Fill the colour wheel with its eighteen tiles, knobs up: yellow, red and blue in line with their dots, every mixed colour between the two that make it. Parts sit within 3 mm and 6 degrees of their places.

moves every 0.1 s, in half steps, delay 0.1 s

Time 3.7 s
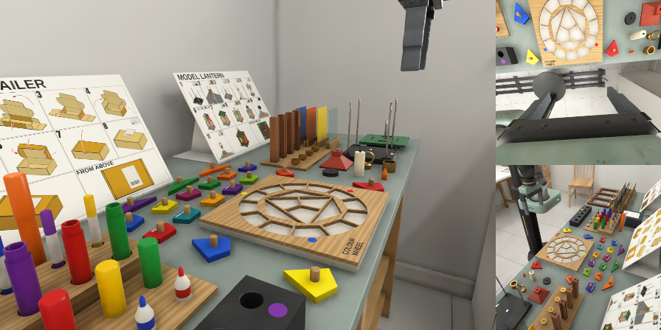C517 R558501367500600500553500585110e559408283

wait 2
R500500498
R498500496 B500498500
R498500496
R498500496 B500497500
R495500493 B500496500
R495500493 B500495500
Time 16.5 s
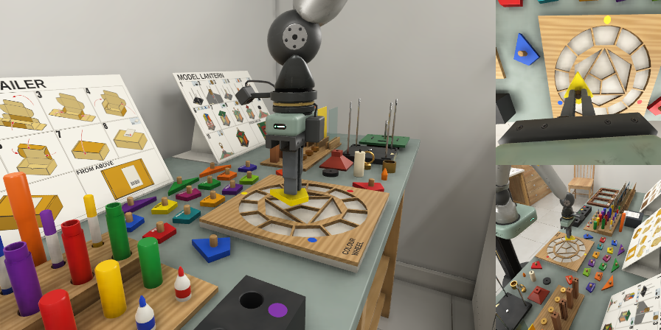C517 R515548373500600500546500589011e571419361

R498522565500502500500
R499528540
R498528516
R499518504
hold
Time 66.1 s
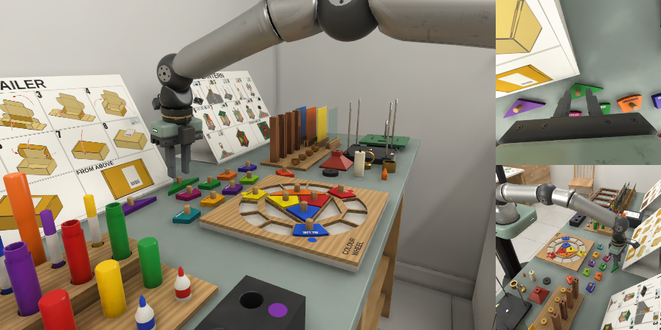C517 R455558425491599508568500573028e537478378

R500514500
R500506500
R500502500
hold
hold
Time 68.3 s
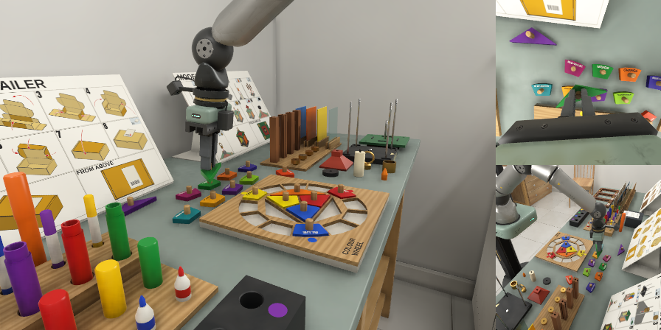C517 R477547405488599504532500595011e555442377

R563500442498468498500
R561500442498468498500
R561500442500466500500
R563500442500466500500
R563504442500466498500
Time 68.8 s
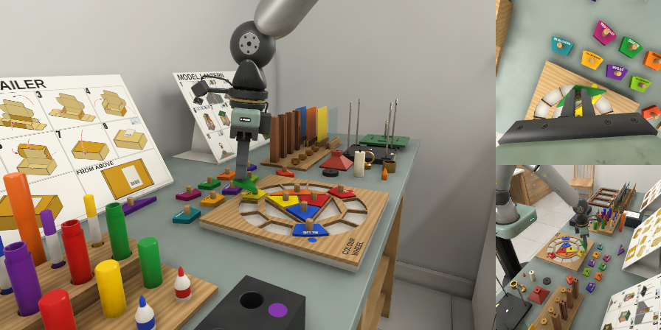C517 R495547388487599500500500600011e567430374

R558512448498468498500
R549522454498474500500
R530528470500484500500
R514528486500492500500
R504520498
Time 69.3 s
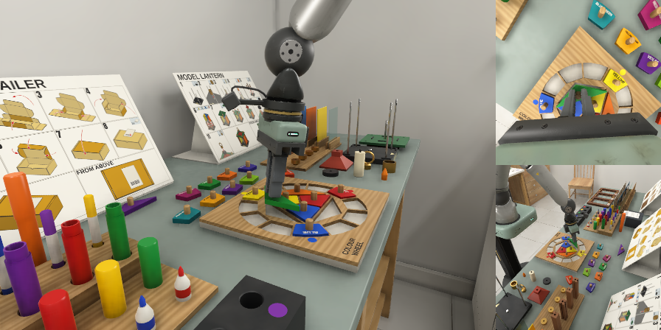C517 R507553377488599497476500597011e573425372

R500508500
R500502500
hold
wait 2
R500504500
R500508500
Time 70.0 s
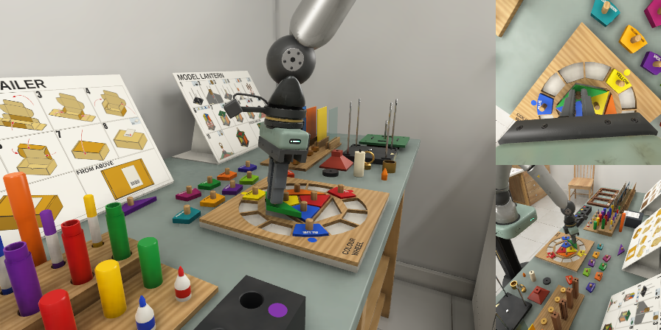C517 R508555376488599497476500597011e571426373

R500510500
R500510500
R500510500
R500510500
R500506500
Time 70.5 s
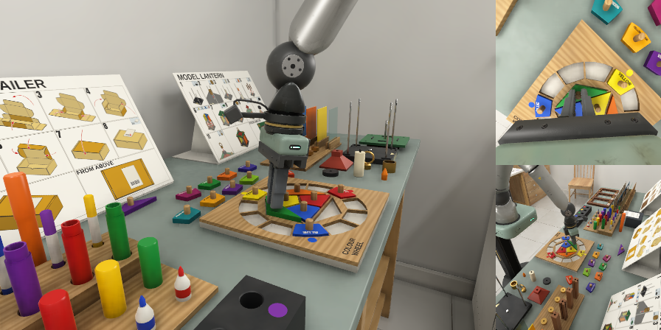C517 R508557376488599497476500597011e570427374

R500502500
hold
hold
R500500500500500500517
hold
hold
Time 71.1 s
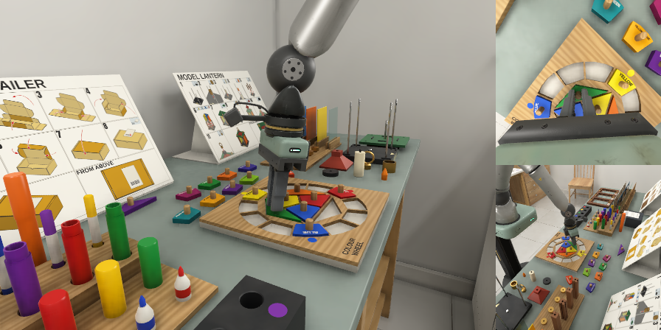C517 R508558376488599497476500597028e569428374

hold
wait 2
R492482501500504500500
R480466504500510500500
R449470512500522502500
R418482522500536502500
